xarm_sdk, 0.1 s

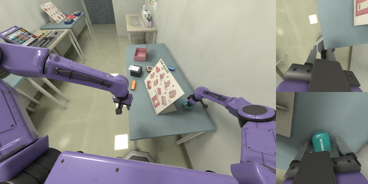R 598 -386 19, 7 9 -99, 76 -64 0, 84. L 392 120 247, 6 -1 -100, -13 -99 0, 34. Base. Camera 125 9 749, 61 7 -79, 12 -99 0
right.set_servo_cartesian([598.5, -385.8, 18.7, 180.0, -6.6, 49.9])
right.set_gripper_position(763)
left.set_servo_cartesian([392.4, 119.5, 247.3, -180.0, -3.2, -7.4])
left.set_gripper_position(308)
base.move(0.0, 0.0, 0.0)

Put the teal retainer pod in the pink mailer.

right.set_servo_cartesian([598.4, -385.8, 17.8, 179.8, -6.7, 49.9])
left.set_servo_cartesian([392.1, 119.5, 247.3, -180.0, -3.2, -7.4])
